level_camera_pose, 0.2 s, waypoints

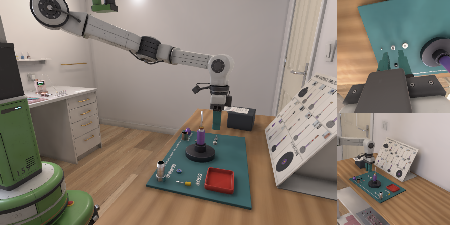R 184 267 701, 1 100 0, -28 0 -96, 24. Base. Camera 340, 0 29 96, 100 0 0
R546567425501600500472500404024 B500500500

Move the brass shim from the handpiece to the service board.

R541544418500600500478500402023 B500499500
